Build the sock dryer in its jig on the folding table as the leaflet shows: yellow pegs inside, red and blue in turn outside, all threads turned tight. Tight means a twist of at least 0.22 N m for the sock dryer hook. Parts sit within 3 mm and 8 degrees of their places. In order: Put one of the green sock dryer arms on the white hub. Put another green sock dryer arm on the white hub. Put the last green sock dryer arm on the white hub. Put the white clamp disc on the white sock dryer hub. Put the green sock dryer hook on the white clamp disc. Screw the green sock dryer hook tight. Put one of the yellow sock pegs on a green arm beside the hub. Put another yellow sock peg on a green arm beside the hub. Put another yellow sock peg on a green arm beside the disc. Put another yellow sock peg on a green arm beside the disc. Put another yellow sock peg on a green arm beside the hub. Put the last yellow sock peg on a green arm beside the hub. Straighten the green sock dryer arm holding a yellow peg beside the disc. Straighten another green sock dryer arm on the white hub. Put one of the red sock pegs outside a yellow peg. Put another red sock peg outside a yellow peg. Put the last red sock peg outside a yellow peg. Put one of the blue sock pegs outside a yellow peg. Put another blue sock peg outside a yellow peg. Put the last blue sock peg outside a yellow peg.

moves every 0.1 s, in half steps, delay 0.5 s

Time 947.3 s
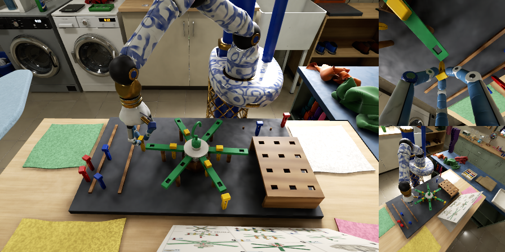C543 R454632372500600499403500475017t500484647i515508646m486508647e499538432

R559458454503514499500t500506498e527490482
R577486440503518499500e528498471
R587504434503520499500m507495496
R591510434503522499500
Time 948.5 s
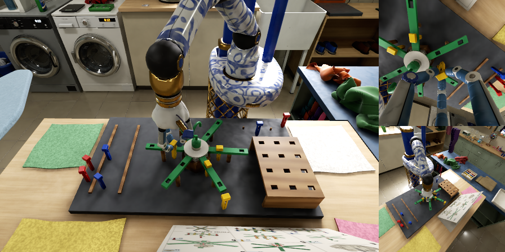C543 R486613348501600501400501502016t500484647i514508646m486508647e515533421

R500506500499500497500
R500514500498498495500
R500526500
R499536502499500497500
R502548501
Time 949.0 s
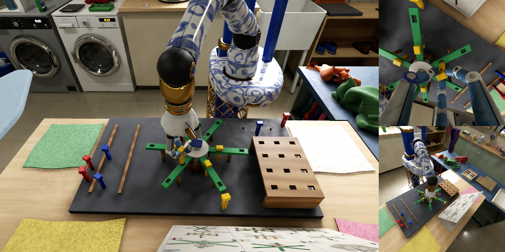C543 R490615345501600502400501505016t500484647i514508646m486508647e518534418

R502554501
R502544501
R500528500t500505497i496497498m505495497
R500512500t500502499i499499499m502498499
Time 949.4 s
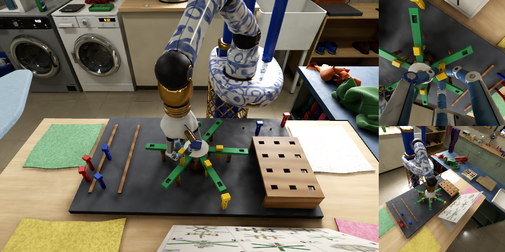C543 R490618345503600501400503504016t500484647i514508646m486508647e516535418

Rt500499500i501500500m500501500
Rt500499500i501501500m499501500
Rt500498500i502501500m498501500
Rt500497500i503501500m498501500
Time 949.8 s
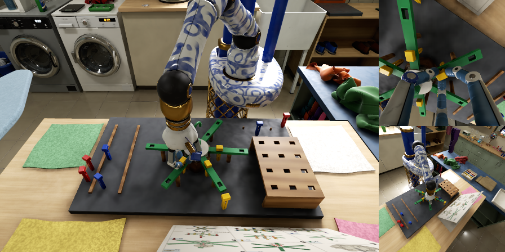C543 R491627345504600501400504505016t500484647i514508646m486508647e515538416

Rt500494500i506503501m495502500
Rt500494500i508504501m495503500
Ri508505501
Ri508504501
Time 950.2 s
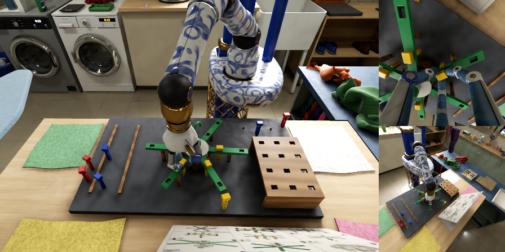C543 R491629345504600501400504505019t500483647i515509646m485509647e515539415

hold
Ri505503502
hold
hold
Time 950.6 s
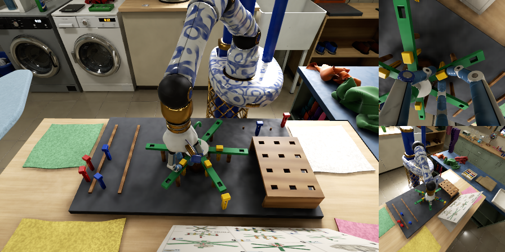C543 R491629345504600501400504505028t500477647i518511646m481511647e515539415

R504482496500496500500t500502500i498499501m502499500e498498504
R513464487500488500500i496498501e504496502
R537460467499470502500i495497500e514502489
R561470445499450502500t500504499i495497498m505497498
R575490430497438501500t500501500i498499499m501499500
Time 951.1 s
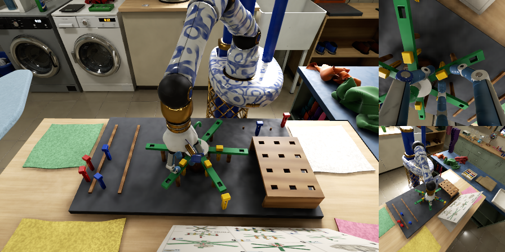C543 R491629345504600500400503505035t500476647i524514646m479512647e515539416

R582506425497432501500
R584514426497432501500
R579516432496438503500t500499500
R559512449497452501500
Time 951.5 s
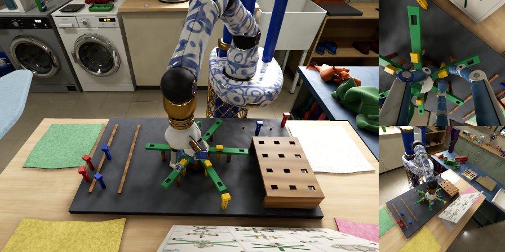C543 R494624342503600500400503494030t500477647i521512647m480512647e516538415

R538508465499468502500
R518504482499484502500
hold
hold
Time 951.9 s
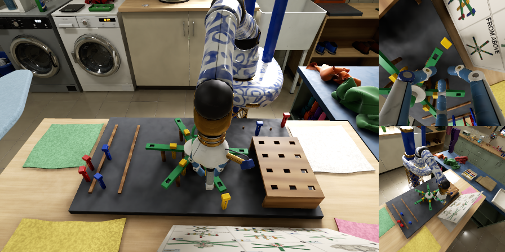C543 R511623327502600500414502449027t500479647i519511646m482510647e523547405

hold
R500514500498500499500
R499528502498498499500
R499530502
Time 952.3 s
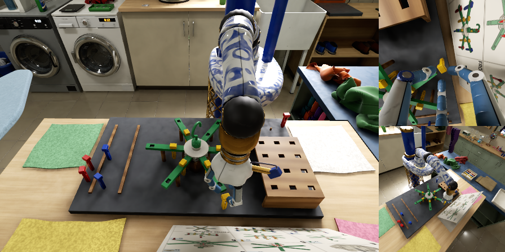C543 R520625319500600500430500429027t500478647i519511646m482511647e529555399

R499524502
R500516500
R500506500
hold
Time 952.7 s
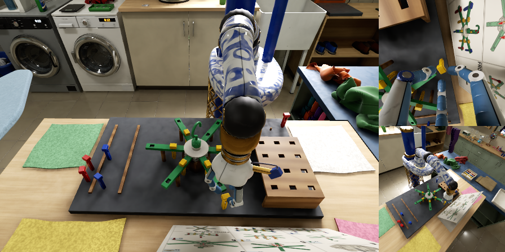C543 R520626318500600499430500428027t500478647i519511646m482511647e528555399

Rt500503500i498499500m503498500
Rt500505500i496498500m505497500
Rt500505500
Rt500500499i496498500m500500499
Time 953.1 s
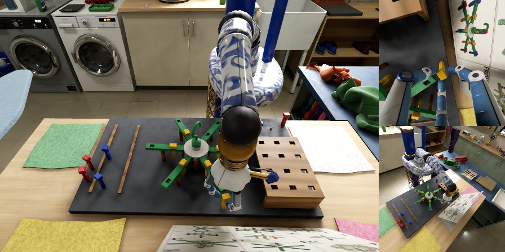C543 R520632319501600499431500428027t500478647i519511646m482511647e528556399

Rt500499499i496498500
Ri496498500
Ri496497500
Rt500502499i498499499m504498499
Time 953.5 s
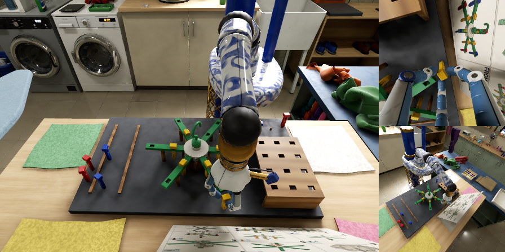C543 R520632319501600499431500428023t500480647i517510646m484510647e528556399

Rt500505499i497498498m506497498
hold
hold
Rt500504498m504496498
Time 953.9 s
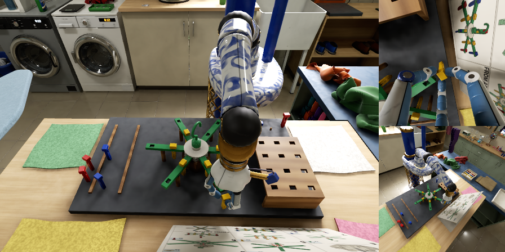C543 R520632319501600499431500428022t500479647i513508647m482510647e528556399

hold
Ri497497498
hold
R500496500
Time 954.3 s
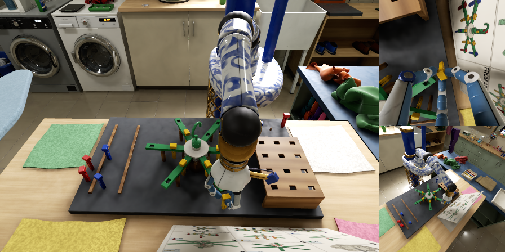C543 R520632319501600499431500428020t500480647i513508646m484510646e528556399

R500478500
R499458502
R499438502497498501500
R498426504
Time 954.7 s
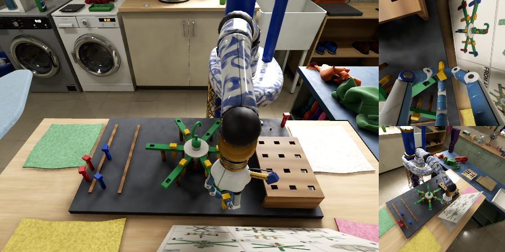C543 R520632319501600499431500428019t500480646i512508646m484510646e528556399

R497418514497496501500
R496418525497492501500
R493422546498484499500e484432550
R490432564500476500500e476424566
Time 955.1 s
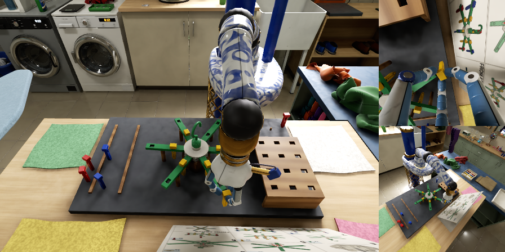C543 R520626319501600499431499428019t500480646i512507646m484510646e528554400

R487448585500468500500
R486466600502462501500t500505498i497497498m505496498
R483480610503460499500i496497498m506495497
R481488614504460497500t500506498
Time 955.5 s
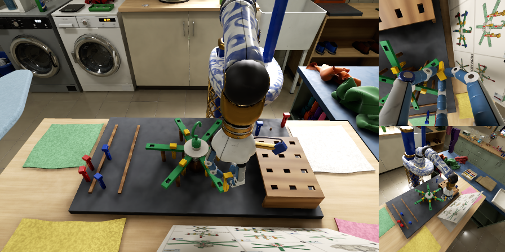C543 R519609323500600496435497424019t500480646i512507646m484510646e528545404

R481494614504460497500
R483500610504460500500
R487516598504462500500
R487532583503468499500
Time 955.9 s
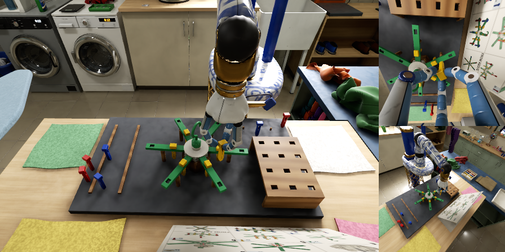C543 R516600341500600495454495411019t500480646i512507646m484509646e524527421

R489550562503478499500
R493560541503486499500
R496558521503492499500
R498546508e478510491
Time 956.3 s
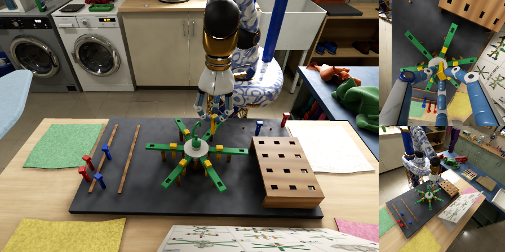C543 R513599364500600496482496402019t500480646i512507646m484509646e525514441

R500526504
Rt500504498i498498499m503496498
hold
hold
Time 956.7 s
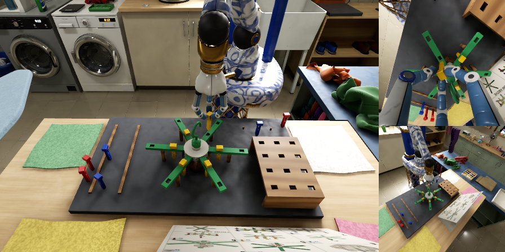C543 R511610376501600497497497400019t500480646i512507646m484509646e526511448

R501504498502498501500m504497498
R501514498504496502500
R501526498
R501538498
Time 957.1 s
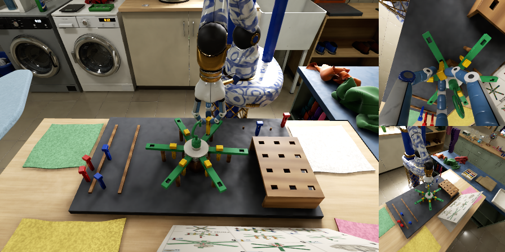C543 R511615376501600498497498400019t500480646i512507646m484509646e523513447

R500548500
R502554501
R502544501
R500528500i498498499m503497499
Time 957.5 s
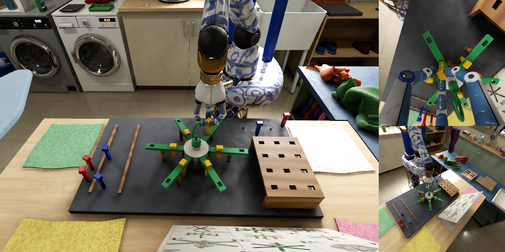C543 R511617376501600499499499400019t500480646i513507646m484509646e523513446

R500512500t500501500i499499500m501499500
Rt500499500i501500500m499500500
Rt500498500i501501500m499501500
Rt500498500i502501500m498501500
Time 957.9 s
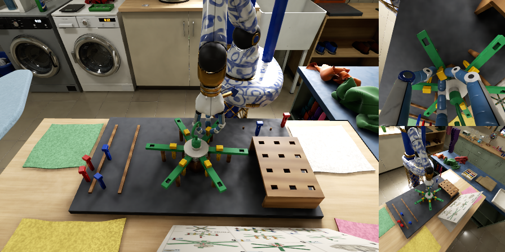C543 R511627376501600500499500400019t500480646i513507646m484509646e520516442

Rt500498500i502502500m497502500
Rt500497500i503502500m496502500
hold
hold
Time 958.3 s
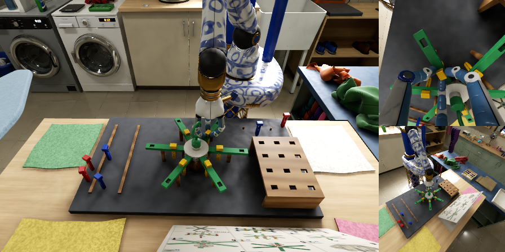C543 R511630376500600499499500400021t500479647i513508646m483510647e518518440

Rm499500500
hold
hold
R493482505t500497500i506503500m498502500
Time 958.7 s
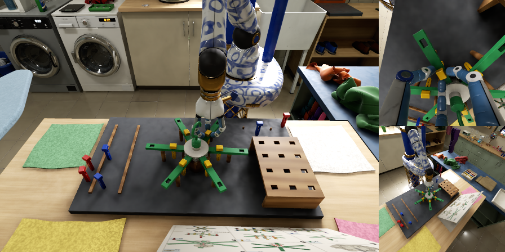C543 R511630376500600499499499400027t500476647i516510646m480511646e519518440

R480464513t500498500
R452464529500504500500t500499500
R423476538500506500500
R402488525502506501500
R396496497502504501500e453526501
R401500462500504500500e442544478
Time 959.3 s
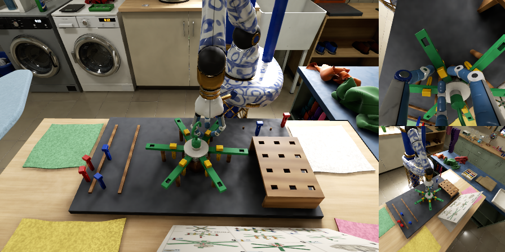C543 R510627376500600499499499400033t500474647i519511646m479512646e519517441

R411500436499504502500e445556459
R425504422499504502500
R437508421499504502500
R453514438
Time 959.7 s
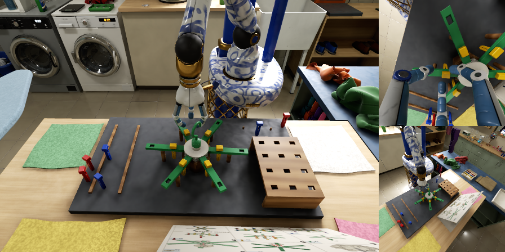C543 R493623382500600500495500400036t500473647i522513646m477513646e517516447

R470518458499502502500
R487512478
hold
hold
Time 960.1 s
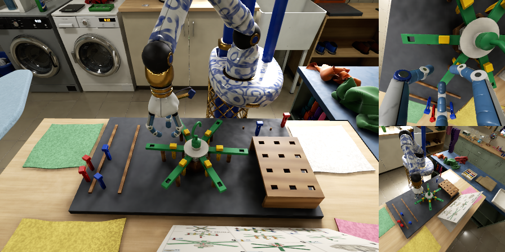C543 R475623369501600500492500400037t500473647i522513646m477513646e505527439

hold
R500514500499500502500
R502528501
R502532501
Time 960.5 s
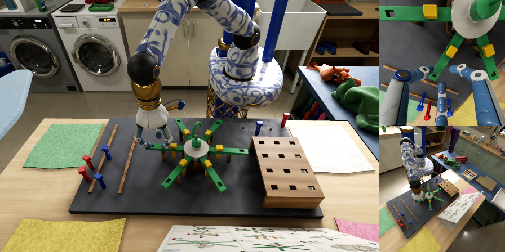C543 R470626361501600500491500400037t500473647i523513646m477513646e501536431

R500526500
R500514500
hold
hold
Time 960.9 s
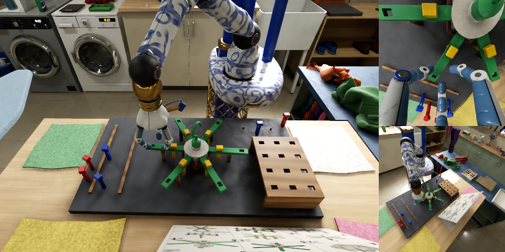C543 R470628362500600499491499400037t500473647i523513646m477513646e501536431

R500500500t500503500i498499500m502499500
Rt500505500i496498500m504498500
Rt500505500
Rt500505500i496498500m504497500
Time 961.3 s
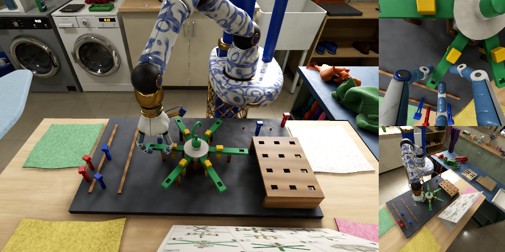C543 R470632361500600499491499400037t500473647i523513646m477513646e500538430

Rt500499500i496497500m504497500
Ri496497500
Ri496497500m499500500
Ri495497500
Ri495496500
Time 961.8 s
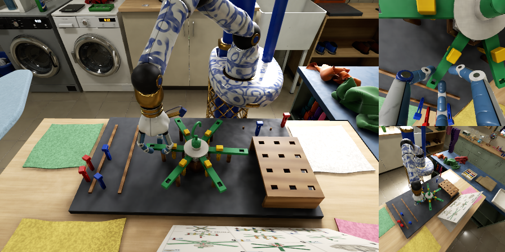C543 R470632362500600499491499400030t500477647i520512646m480512646e500538430

Ri494496499
Rt500503499i496497497m503498499
Rt500507498i492494495m508495497
Rt500510496i488492492m512493494
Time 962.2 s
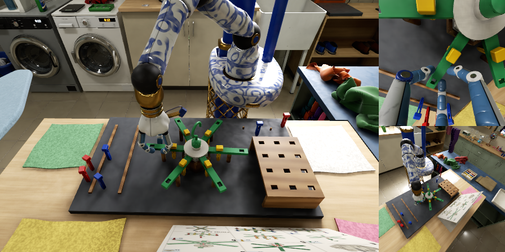C543 R470632361500600499491499400027t500476647i516510647m482511647e500538430

Rm510494495
Ri487491493m506495497
Ri488490493m504494498
Rm503494498
Ri489490493
hold
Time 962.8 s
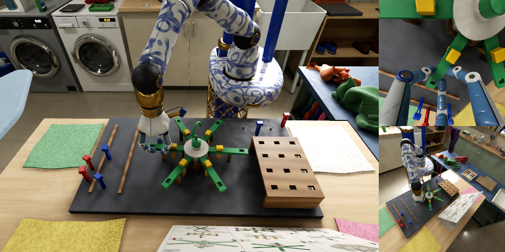C543 R470632361500600499491499400022t500477646i514510647m486509645e500538430

hold
R498498499500498500500
R499498497500496500500
R498498495500494500500
R501498494500492500500t500507497i494494496m504496497
R499498493500492500500t500506498i497495498m503497498
R501498494500492500500
R501500494500494500500m502498499
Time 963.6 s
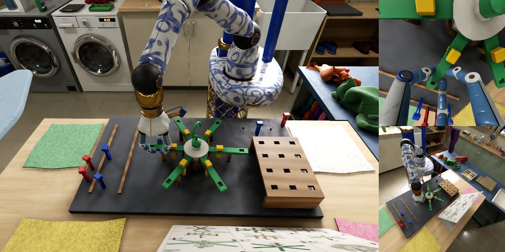C543 R470632361500600499492499400019t500478646i512510646m487510645e500538430

R501500494499494502500
R500498496
R499498497500498500500
hold
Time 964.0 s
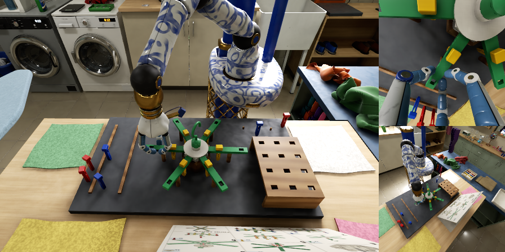C543 R470632360500600499497499400018t500477646i510509645m488509644e499539429

hold
Rt500509496i495493496m503496498
R499498497500498500500t500510496i494492496m504495498
hold
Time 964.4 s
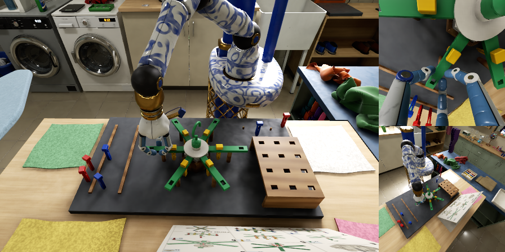C543 R470632359500600499501499400018t500477646i510509645m488509644e500539429

Ri495492496
hold
hold
R501500498500498500500
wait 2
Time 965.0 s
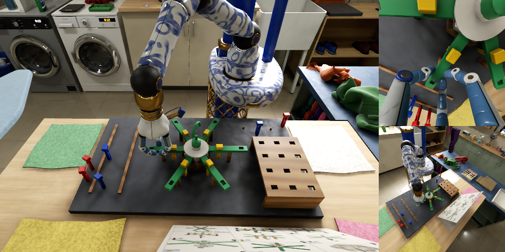C543 R470632359500600499502499400017t500477646i509508645m489508644e499540428

R499498497500498500500
R500498496
R502498496500498500500
R500500500t500509497i498493498m500496499
Rt500507497i500494498m499497499
hold
Rt500506498i499496499m499498500
